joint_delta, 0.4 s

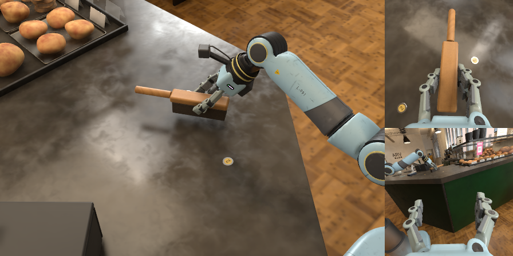R joints 17 35 50 -59 92 -100, 474 -356 75, 34 94 -7, 93 -35 -13, 104. L joints 15 14 96 -7 -78 -147, 563 398 55, 52 33 -78, 54 -84 1, 35. Torso joints 623. Camera -24 981 826, 50 -48 -72, -70 -72 -1

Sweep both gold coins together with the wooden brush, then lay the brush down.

L373588641495401694465
